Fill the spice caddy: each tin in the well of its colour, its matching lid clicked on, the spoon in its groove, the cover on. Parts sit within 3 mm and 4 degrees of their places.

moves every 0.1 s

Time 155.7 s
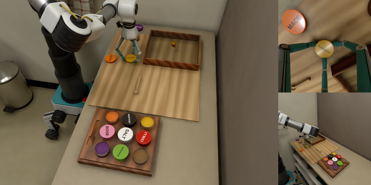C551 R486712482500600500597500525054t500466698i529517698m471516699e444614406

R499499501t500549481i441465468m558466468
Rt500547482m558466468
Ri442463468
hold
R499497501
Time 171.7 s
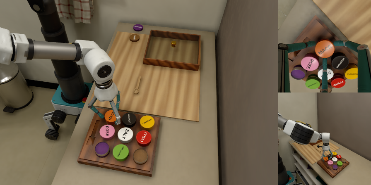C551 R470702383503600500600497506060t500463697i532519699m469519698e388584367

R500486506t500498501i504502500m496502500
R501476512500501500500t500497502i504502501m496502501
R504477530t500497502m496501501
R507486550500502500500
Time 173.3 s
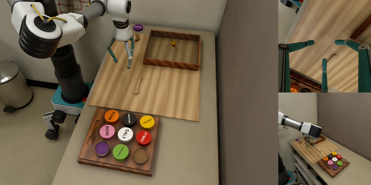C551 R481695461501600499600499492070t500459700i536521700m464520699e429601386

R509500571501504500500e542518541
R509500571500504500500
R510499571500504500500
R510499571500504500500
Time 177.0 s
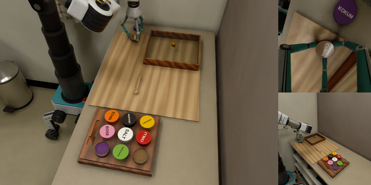C551 R490712527500600500598500480052t500469697i529517699m471517698e458622443

Rm560465467
R499497501t500545483
R499488500
R499477498
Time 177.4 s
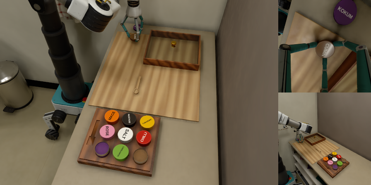C551 R490711526500600500598500480052t500470697i529518699m471517698e458622443

R500464490500502500500e506483483
R500457478500503500500e505479472
R501458461500505500500e499478459
R501466447500505500500e492480449
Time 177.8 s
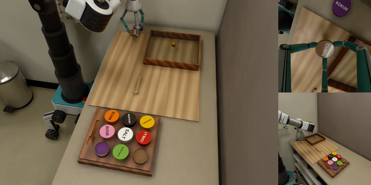C551 R491697518501600500597499476052t500470697i529518699m471517698e459616434

R502476438500506500500
R502485434500506500500m561466467
R502492432499507500500
R502496432499507500500
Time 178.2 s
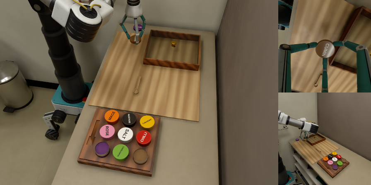C551 R492692494501600500595499469052t500470697i529517699m472518698e452611415

R502498432499507500500t500544484i439466467e470486451
R502498432499508500500e468484453
R502498431499508500500e466484456
R502498431499508500500e464485459
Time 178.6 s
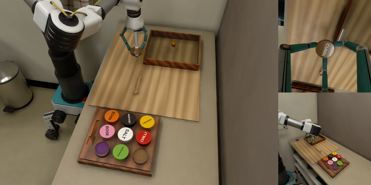C551 R493692470501600500592499460052t500470697i529518699m472518698e442606398

R502499431499508500500e464485462
R502499431499508500500e464486466
R503499432500509500500e465485469
R502498432500509500500e465485472
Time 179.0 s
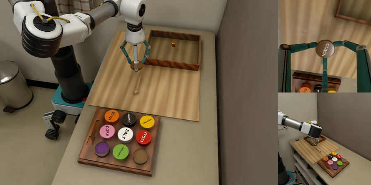C551 R494692449501600499588499453052t500470697i529518699m472518698e430601386

R502498432499509500500e467485475
R502498431499508499500i438466466e468485478
R503499431499508499500
R502498431499509499500
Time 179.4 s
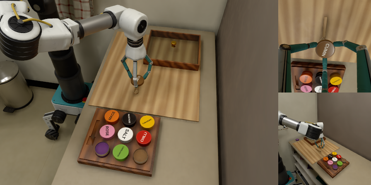C551 R495692422502600499582498443052t500470697i529518699m471517698e419596378

R502499432499509500500
R502498431499508500500i439466466m562467466
R502498431500508500500
R502498431499508499500e485490492
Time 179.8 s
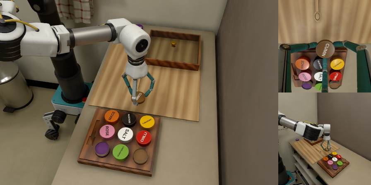C551 R496692401501600499577498436052t500470697i529518698m472518698e411593374

R502498432499508499500e489491494
R502498432499508499500e494493496
R502498432499507500500
R502499431499507500500
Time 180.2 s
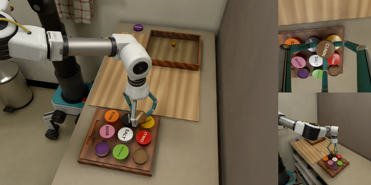C551 R498692374502600498570497428052t500470697i529518698m472518698e408590372

R502499432499506499500
R502500434499506499500
R501501440499505499500t500543485i438467466
R501502448499504500500
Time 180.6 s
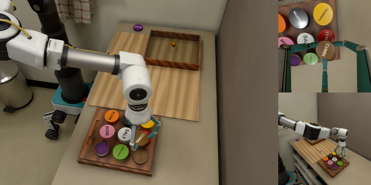C551 R499693351502600498564497424052t500470697i529518698m472518698e410591373

R501506460499503500500
R500509471499503500500e519506509
R499507484
hold
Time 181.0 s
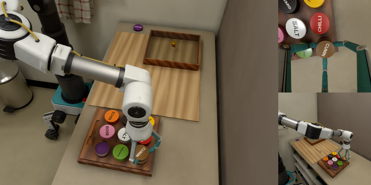C551 R499696340502600498562497422052t500470697i529518698m471518698e415593376

R499499500
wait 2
Rt500542485i438467465m562468465
hold
R499497503
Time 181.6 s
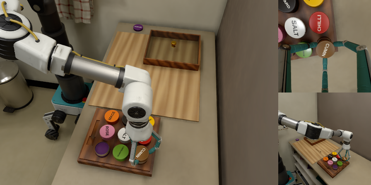C551 R499696340502600497562496422052t500470697i529518698m472518698e416593376

Ri438467466m562468467
hold
hold
R498502503i438467465m562467465
R498506504
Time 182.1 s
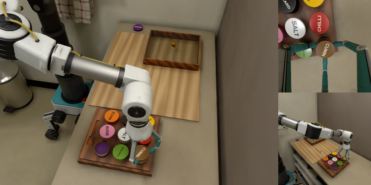C551 R499696341502600497562496422052t500470697i529518698m472518698e415593376

R498511504
R499514503t500542486i438468466m562468466
R499516502
R498516501
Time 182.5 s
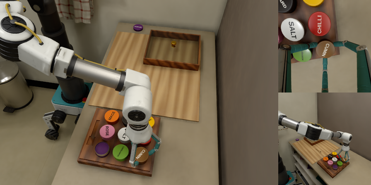C551 R499701341502600497562497422052t500470697i529519698m472518698e417595377

R498514502
R498514502
R499515502
R499512502t500545482i441464469m558464469
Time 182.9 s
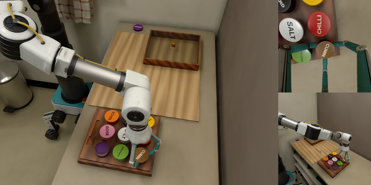C551 R499702341503600496562496422052t500470697i528519698m471518698e418596378

R499506501
R498499501t500535488i454472480m546472480
R498497501t500512497i483490496m517490496
R498497502t500499500i500501500m500501500
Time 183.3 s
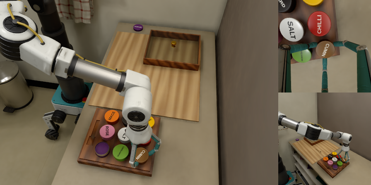C551 R499702341502600497562496422053t500470697i529518699m471518698e417596377

R498497502501500500500t500499500i501501500m499501500
Rt500499500i501501500m499501500
Rt500499500i501501500m499501500
Rt500497500i502501500m498502500
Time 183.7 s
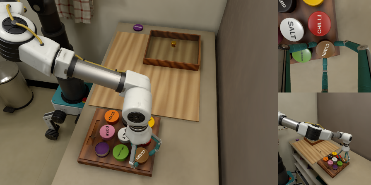C551 R499702341502600498562497422059t500467697i532520699m468520698e417596377

Ri502501500m498502500
Rt500497500m499501500
Rt500497502m499500501
R499490503500499500500t500495502i503500501m497500501
R499477504500498500500t500496502
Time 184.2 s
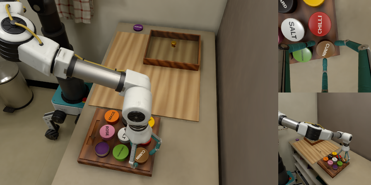C551 R499700341502600498562497422067t500461699i535521699m465521699e417596377

R499471517500495500500t500497501
R498478538500492500500m499500500e486487491
R498488558500488500500
R498496568500486500500
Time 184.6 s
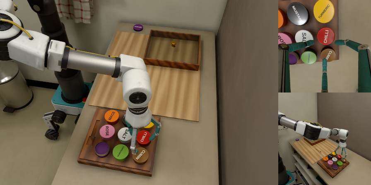C551 R499694354502600498570497429070t500459700i536521700m464521699e411591373

R498497571501484500500
R498499571501483500500
R498499571501482500500
R498499571501482500500
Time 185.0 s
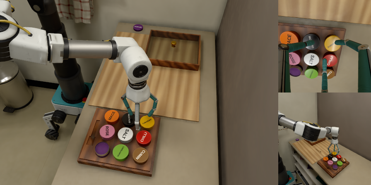C551 R498694378503600499583497444070t500459700i536521700m464521699e409591373

R498499571502481500500e507502503
R498498571502480500500
R499499571502479500500
R498499571501478500500
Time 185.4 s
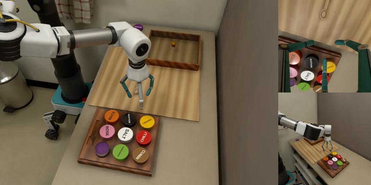C551 R498694403503600501594497466070t500459700i536521700m464521699e412593374

R498500571501478501500
R498499571501478501500
R499499571501477501500e525508514
R499499571501477500500e527507516
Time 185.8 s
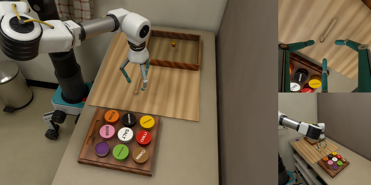C551 R498694427502600502600498492070t500459700i536521700m464521699e419597378

R499498570501477500500
R498499570501477501500
R499499571501476501500
R499499571501476501500
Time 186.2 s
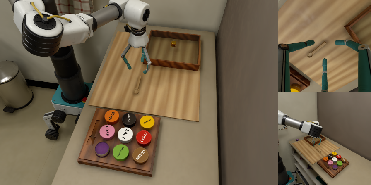C551 R497694451500600504598499520070t500459700i536521700m464521699e431600386

R499499571501476501500e535508530
R498499571501477500500e535508533
R499499571501477500500e536506536
R498499570501477501500
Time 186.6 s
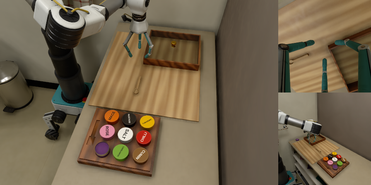C551 R497694475498600504588499547070t500459700i536521700m464521699e443603398

R499499570501477501500
R499499571501478501500
R499499571501478501500
R498499571500479501500e530503553
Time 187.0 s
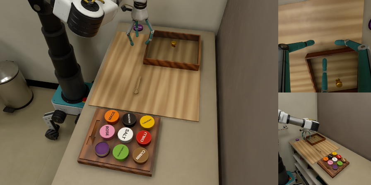C551 R496694496496600504575500566070t500459700i536521700m464521699e455606415

R499499571500479501500e528501556
R499499571500480500500e525501558
R499500571501481500500e521502560
R498501571501482500500
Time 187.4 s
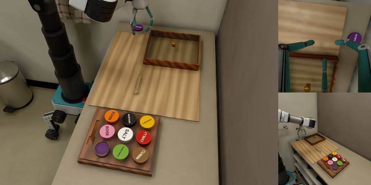C551 R496694523494600503555501584070t500459700i536521700m464521699e464606435

R498504570501483501500
R498508569500484501500
R498513563500485500500
R499519554500487500500
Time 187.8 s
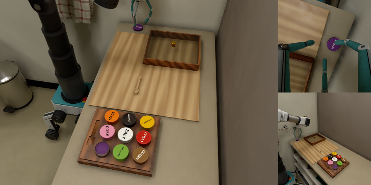C551 R495698546492600502537502593070t500459700i536521700m464521699e468608459

R499524539500490499500
R499528524500492500500
R499524512
R499514504501497499500
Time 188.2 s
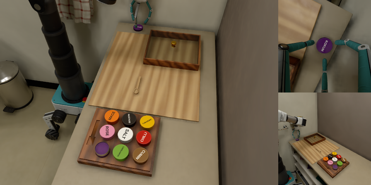C551 R495706554491600501529502596070t500459700i536521700m464521699e466612472

R499505501501499499500
hold
hold
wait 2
R499499499
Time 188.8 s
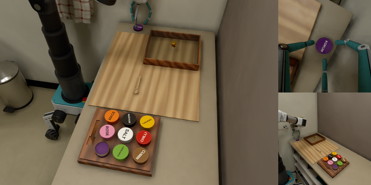C551 R495707554492600501528501596070t500459700i536521700m464521699e465613471

R499500499
Re501498501
hold
R500499500
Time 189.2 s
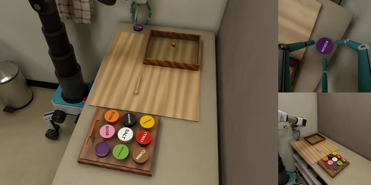C551 R495707554492600501528501596070t500459700i536521700m464521699e465612471

hold
hold
R499506501
R498512502
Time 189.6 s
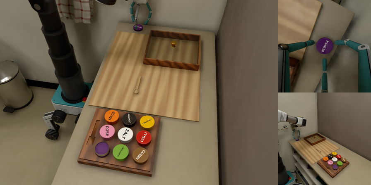C551 R496708554492600501528501596070t500459700i536521700m464521699e465612471

R498517502
R499516502
R499511501
hold
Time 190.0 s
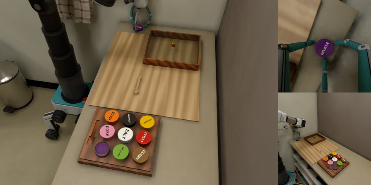C551 R495714554492600501528501596070t500459700i536521700m464521699e464615473

hold
Rt500503500i498498500m502499500
Rt500508500i493495500m507496500
Rt500504499i494496499m505497499
Rt500520495i475485493m526485494
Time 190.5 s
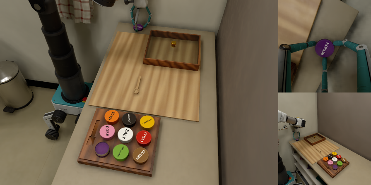C551 R495714554492600501528501596058t500464699i531517699m469518699e464615473

Rt500538487i454474480m546473481
Rt500550480i441466468m560466468
Rm559465468
Rt500546482i441466468m558463468
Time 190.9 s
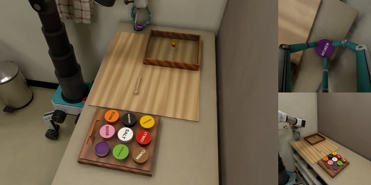C551 R495714554492600501528501596052t500469697i528516698m473519698e464615473

Rt500545483
Ri441467468
R499498500
R499488500
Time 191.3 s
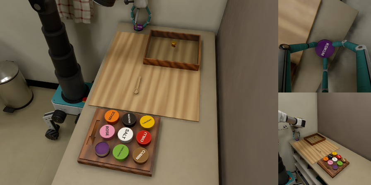C551 R495714554492600501528501596052t500469697i528517698m472519698e464615473

R499479500
R499480500
hold
R499496500m558462467
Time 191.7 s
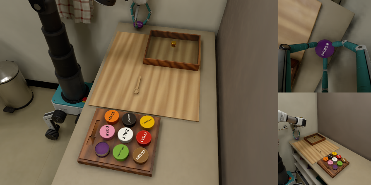C551 R495708554492600502528501596052t500469697i528517698m472518698e465613471

hold
hold
R498481492500499500500e506490487
R496465481e511481472
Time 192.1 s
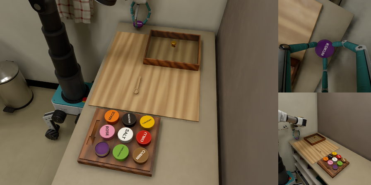C551 R495705553492600501528501596052t500469697i527517698m471518698e465612470

R494456464500498500500
R491462450500498500500
R489472439500497501500
R488481435500497501500
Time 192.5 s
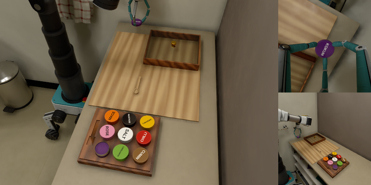C551 R493693536492600502525500597052t500469697i527517698m471518698e468605452

R488489432500497501500
R488495432500497500500e485490435
R488498432499497500500t500545484i441467468
R487499432499497501500
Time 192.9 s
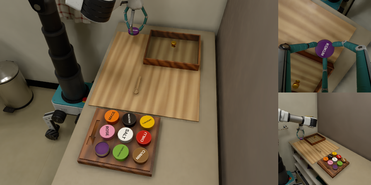C551 R489691512492600502522500598052t500469697i527517698m471518698e464602429

R488499433499497501500
R488499432500496501500
R488499432500496500500
R488499432500496500500e464486446
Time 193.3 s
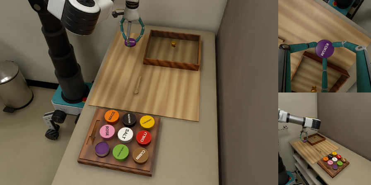C551 R485691488492600502518500598052t500469697i526517698m471517698e454599408

R488499432500496500500e463483450
R488499432500496500500
R488499433499496501500
R488498433499497501500
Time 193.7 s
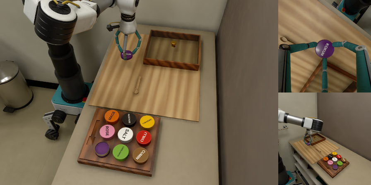C551 R482691467492600502513499599052t500469697i526517698m471517698e440594391

R488498433499497500500
R488499432500496500500
R488499432500496500500
R488499432500496500500e454484473
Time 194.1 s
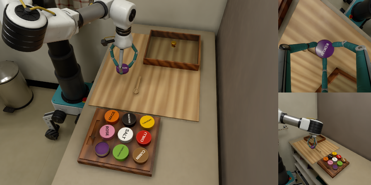C551 R478691440492600502509499600052t500469697i526517698m471517698e424590379

R489498432499496500500e455484476
R488498432499496500500t500545484i443466468m559464467e457485480
R488498432e458487483
R488498432500497500500
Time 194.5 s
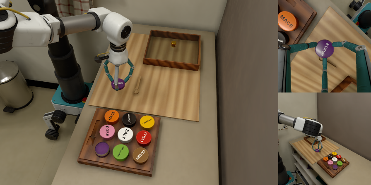C551 R474691419492600501505499600052t500469697i527517698m471517698e409584371

R488499432500497500500
R488499432500496500500m560464466
R488499432
R488498432499497500500
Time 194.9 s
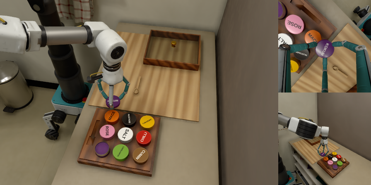C551 R470691392492600501501499600052t500469697i527517698m471518698e397581368

R488498432499497500500
R488498433499497500500
R489499433500497500500
R489500435500497500500e491496499
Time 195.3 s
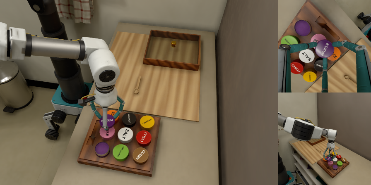C551 R467691368491600501497498600052t500469697i527517698m471518698e389580367

R489501440e498496499
R490503448499498500500
R492506460
R495509471
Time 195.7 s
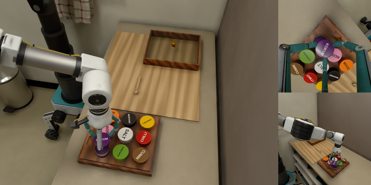C551 R464693350491600501495498600052t500469697i527517698m471518698e389579366

R496508484499499500500
hold
hold
hold
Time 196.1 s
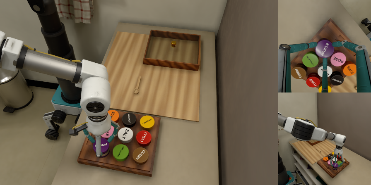C551 R463695347491600501494499600052t500469697i527517698m471518698e389579366

hold
hold
Rt500544485i442467467m559463465
R500498503
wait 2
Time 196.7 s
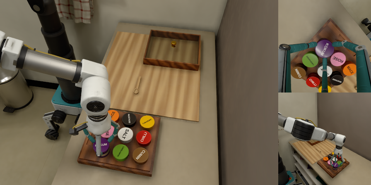C551 R463695347491600500494499600052t500468697i527517698m471517698e389579366

R499498502
hold
hold
R498501502500500498500
R498505503499500497500
